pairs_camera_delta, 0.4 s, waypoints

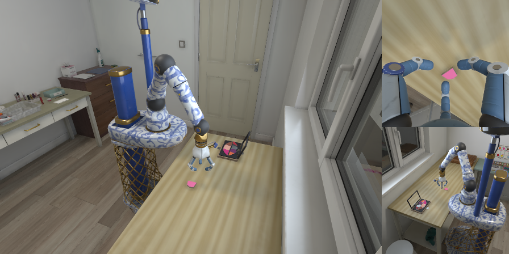R 52 217 1086, 1 87 50, 1 50 -87, 51, tips 0 -33 134, 30 17 134, -29 17 134. Base. Camera 809, 0 -87 -50

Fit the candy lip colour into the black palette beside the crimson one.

position x=-50 y=+48 z=-30 rotation rx=-0.1 ry=+8.0 rz=+4.9 grip=+1 thumb thumb_x=+0 thumb_y=+0 thumb_z=+0 index index_x=+0 index_y=+1 index_z=+0 middle middle_x=+0 middle_y=+1 middle_z=+0 | base forward=+0 left=+0 turn_left=+0.0
